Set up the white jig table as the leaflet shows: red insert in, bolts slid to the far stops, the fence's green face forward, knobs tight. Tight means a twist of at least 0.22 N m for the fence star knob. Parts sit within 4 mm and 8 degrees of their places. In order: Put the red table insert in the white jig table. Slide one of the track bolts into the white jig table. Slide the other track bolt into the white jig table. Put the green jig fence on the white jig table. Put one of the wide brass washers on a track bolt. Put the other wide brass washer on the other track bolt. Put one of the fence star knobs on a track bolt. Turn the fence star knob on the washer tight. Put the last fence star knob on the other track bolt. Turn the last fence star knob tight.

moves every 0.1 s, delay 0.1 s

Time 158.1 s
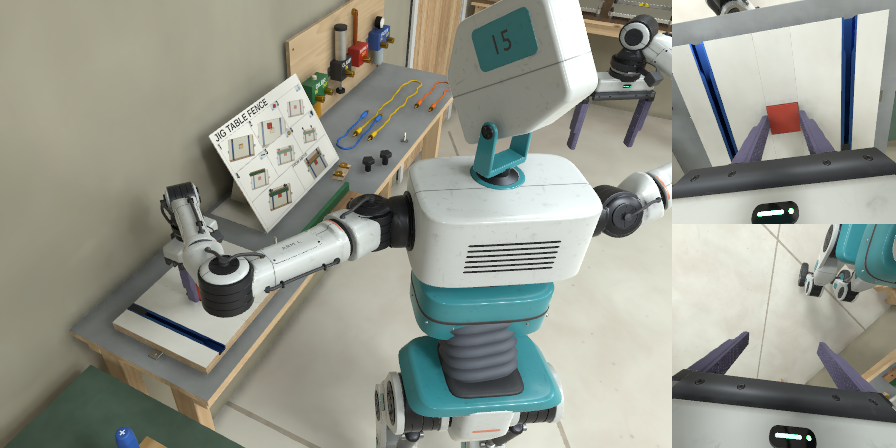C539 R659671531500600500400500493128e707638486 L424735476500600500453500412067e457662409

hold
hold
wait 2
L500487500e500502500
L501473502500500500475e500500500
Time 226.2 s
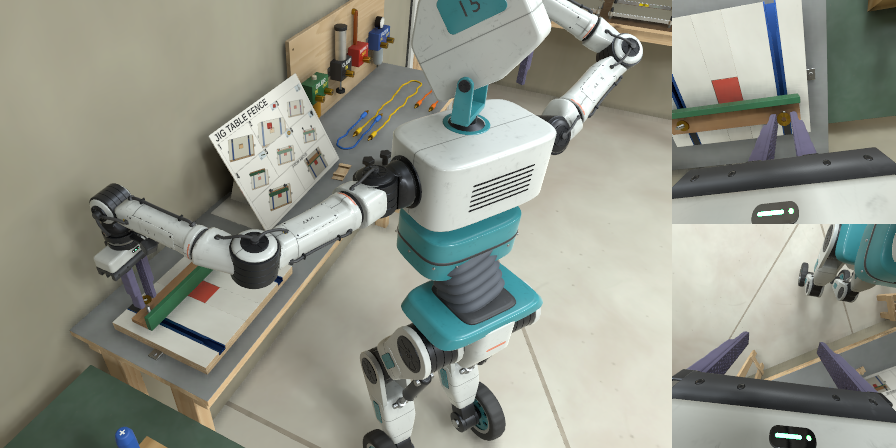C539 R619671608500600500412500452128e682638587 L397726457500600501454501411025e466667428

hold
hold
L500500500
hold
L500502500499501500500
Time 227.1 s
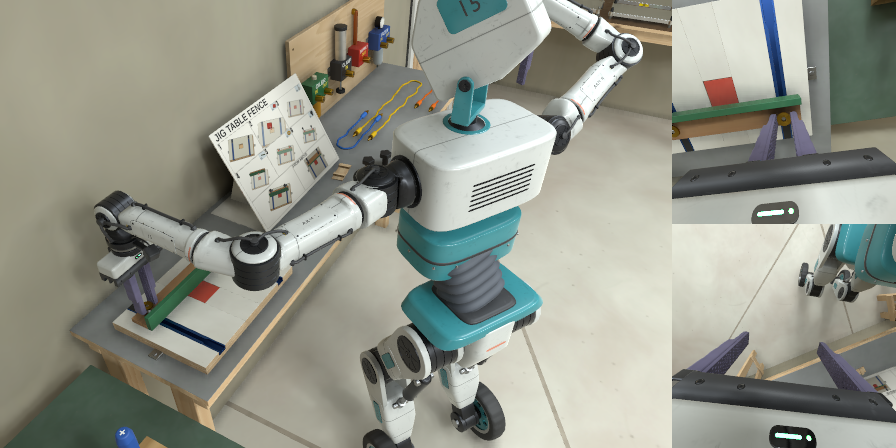C539 R619671608500600500412500452128e682638587 L397729457500600500452500412025e466667428

L500505500
L500504500
L500504500
L500505500
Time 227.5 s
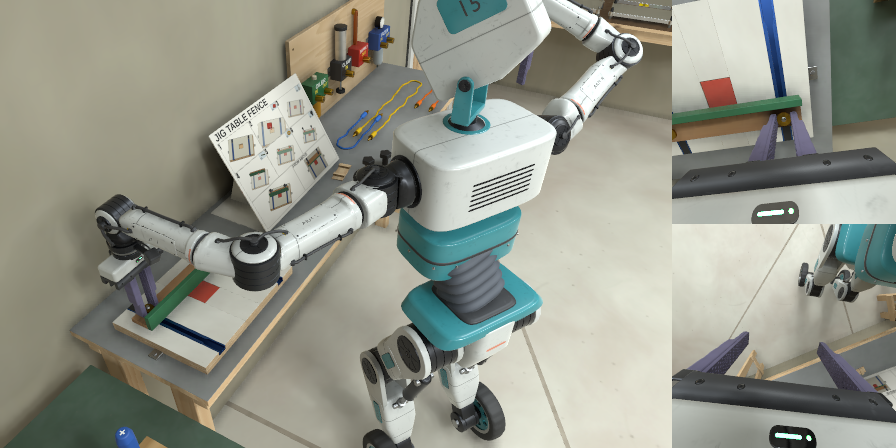C539 R619671608500600500412500452128e682638587 L397731457500600500452500412025e466667428

L500504500
L500502500
L500501500
hold
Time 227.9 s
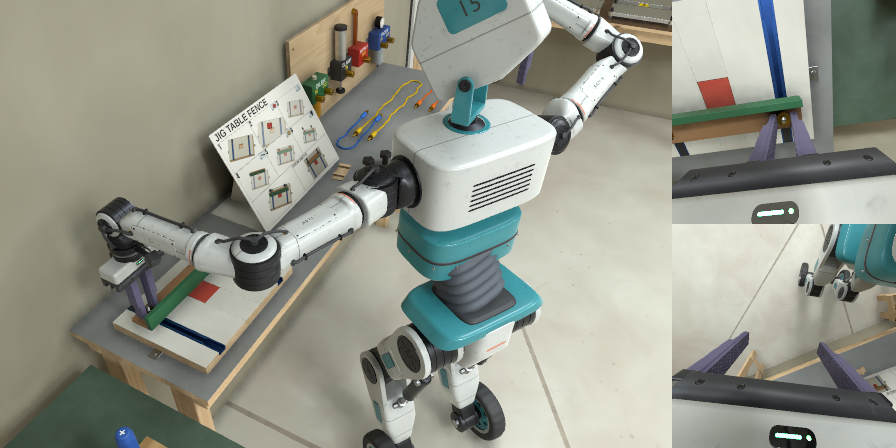C539 R619671608500600500412500452128e682638587 L397732457500600500453500412025e466667428

hold
L500501500500500500512
hold
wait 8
L500487500
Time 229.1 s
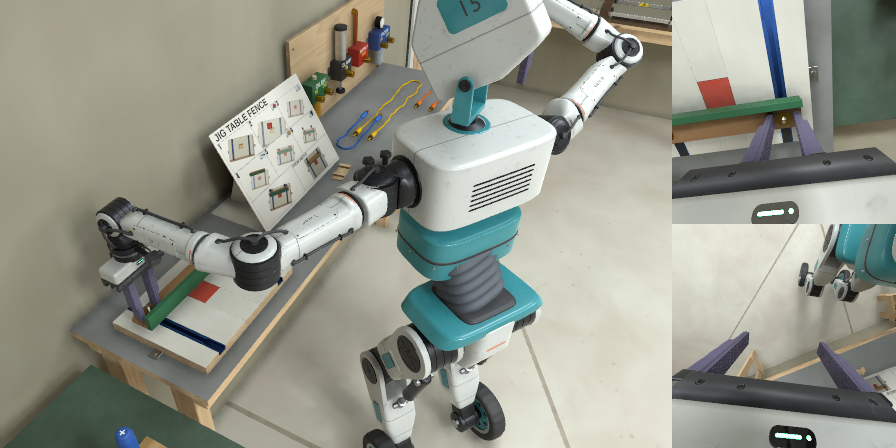C539 R619671608500600500412500452128e682638587 L397732457500600500453500412037e466667428

L502473502500500500525
L511470512
L520475524500499500500
L528486533500498500500
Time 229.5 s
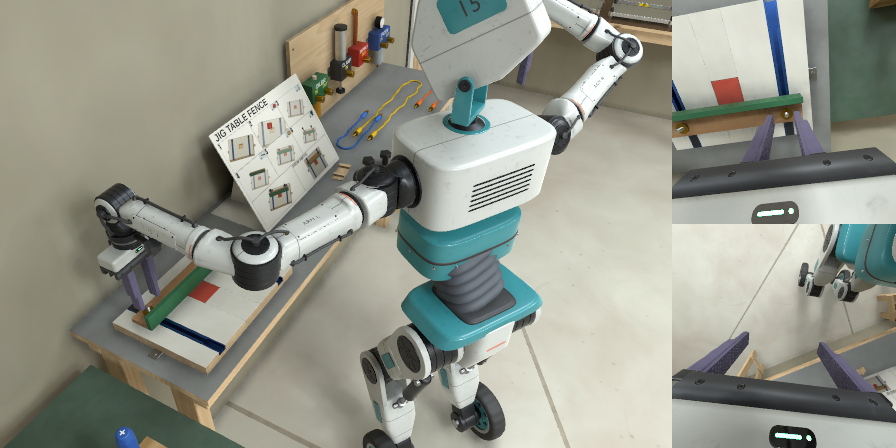C539 R619671608500600500412500452128e682638587 L401722461500600500453500412042e467666427

L533496539500498500500
L536500541500498499500e499504500
L536500541500498499500
L536500541500498499500
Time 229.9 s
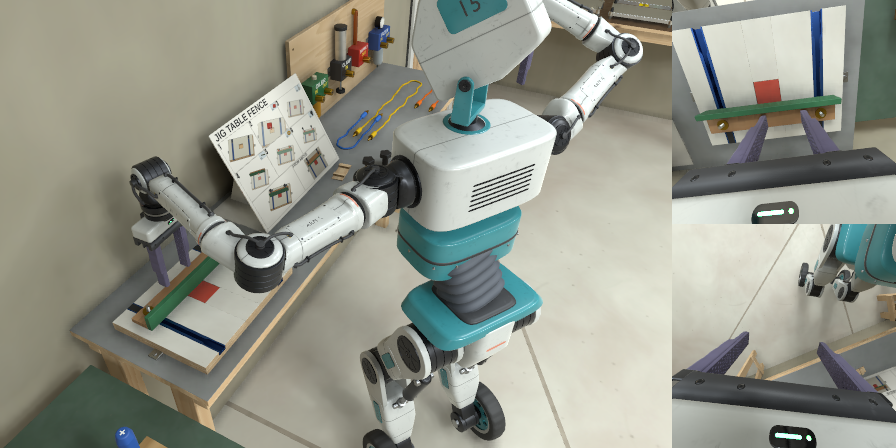C539 R619671608500600500412500452128e682638587 L415719478499600499456499410062e468667427

L536500541501498499500
L536501542501498499500
L536501542501498499500
L536500542501498499500
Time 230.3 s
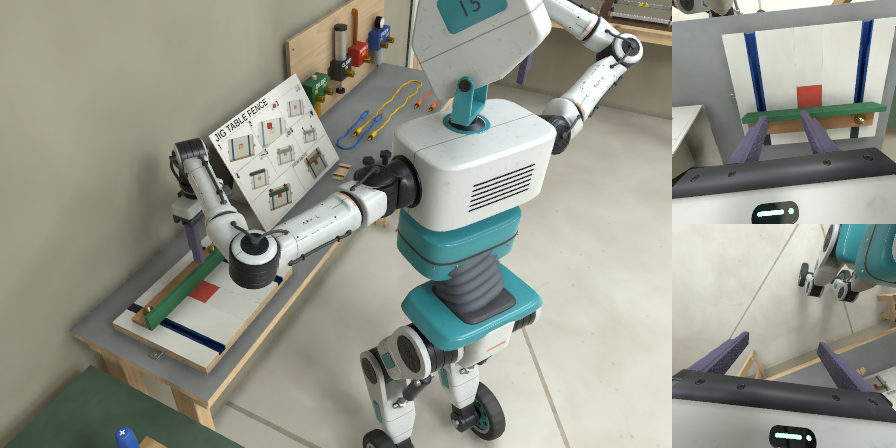C539 R619671608500600500412500452128e682638587 L431719497499600499459499409062e463666432

L536500541500498499500
L535501541500498499500
L535500542501498499500
L536500541501498499500
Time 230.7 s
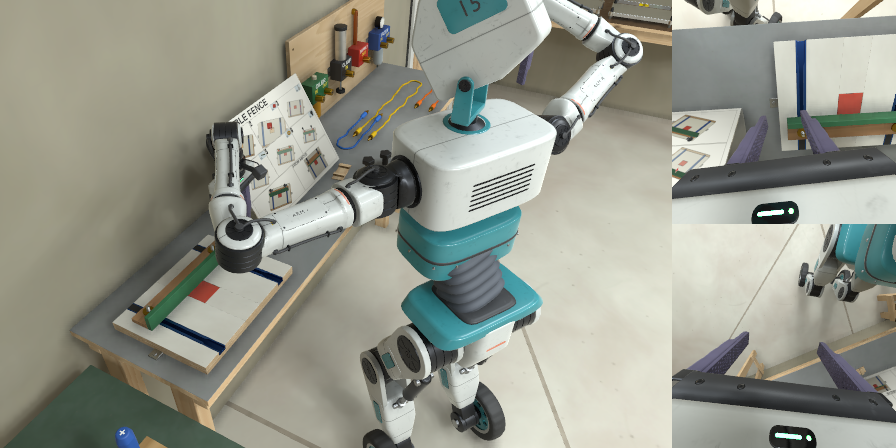C539 R619671608500600500412500452128e682638587 L446719515499600499462499408062e454667445

L536500540501498499500
L535500541501498499500
Re500500500 L535500541500498499500e486498549
L535500541500498500500
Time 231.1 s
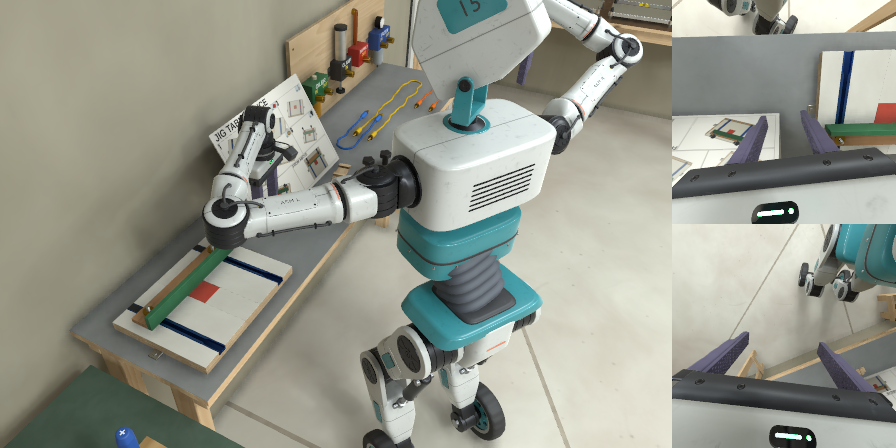C539 R619671608500600500412500452128e682638587 L462719534500600499465499407062e447667465

L535500541501498500500
L536501540501498499500
L535500540501498499500
L535500541501498500500
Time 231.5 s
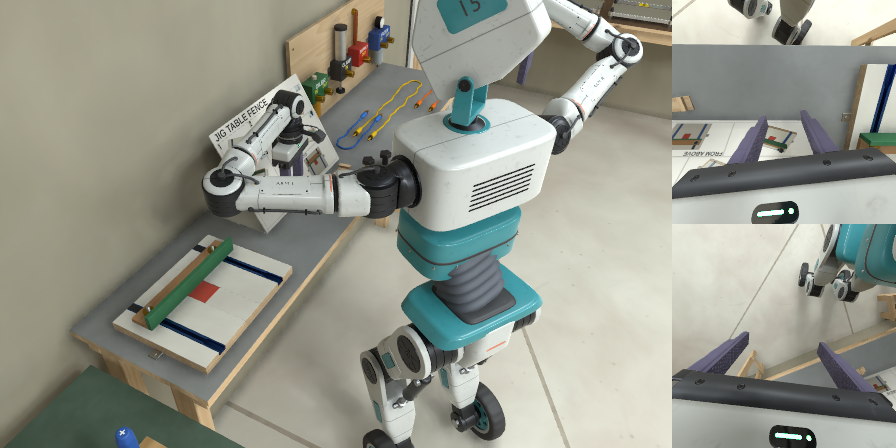C539 R619671608500600500412500452128e682638587 L478719552500600499468499405062e445667490

L536500541500498500500e511497554
L536500541e515493551
L535500541501498500500e519496549
L535499540e522497546
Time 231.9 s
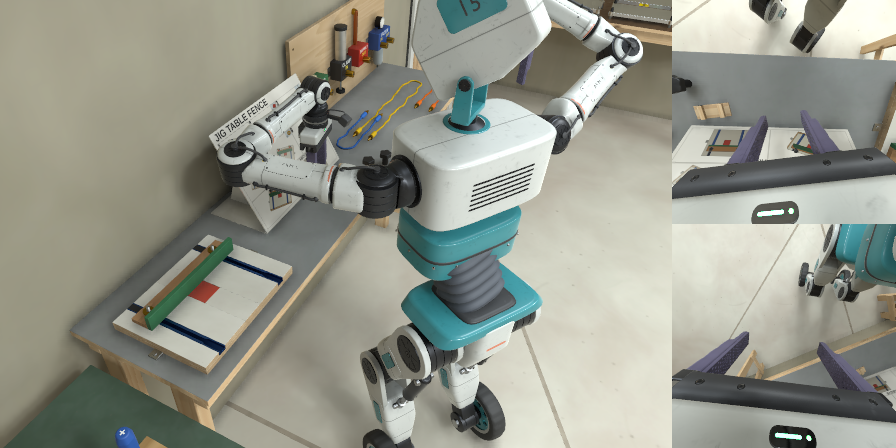C539 R619671608500600500412500452128e682638587 L493720571499600498470498405062e452665514

L535500540501498499500
L535500541501498499500
L535501541501498500500
L535500541501498500500
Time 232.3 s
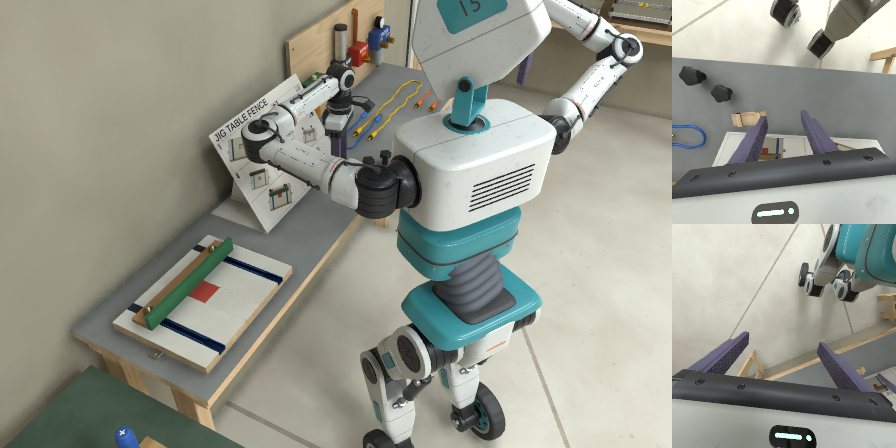C539 R619671608500600500412500452128e682638587 L509719589500600498474498404062e465664534

L535500541502498500500
L534500541502498500500
L532502538
L521512526e527501516
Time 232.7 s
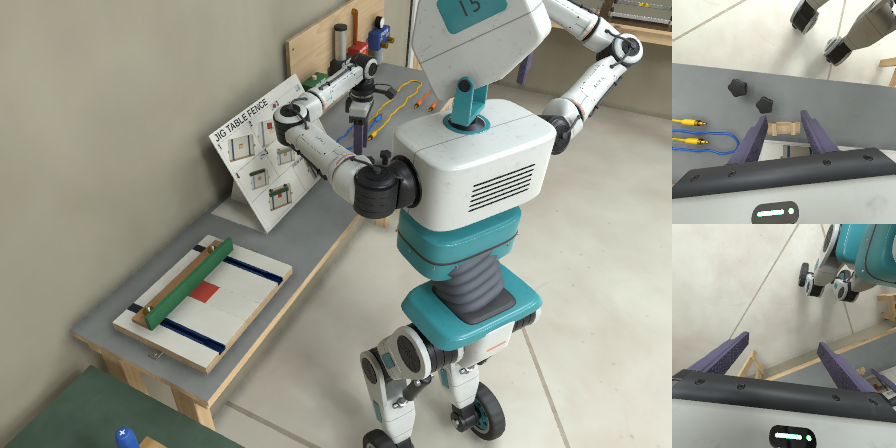C539 R619671608500600500412500452128e682638587 L525720607500600499477498403062e484663549

L508520512
L501514504
hold
hold
